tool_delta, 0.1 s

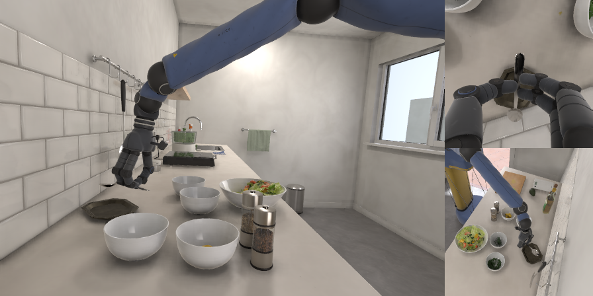R -261 202 697, -14 99 -7, -32 -11 -94, 0, tips 0 -14 159, 15 9 160, -15 8 160. Camera 291, 1 10 99, 100 -5 0

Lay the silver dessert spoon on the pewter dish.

R494502504502499496500t500502499i500497498m500497498
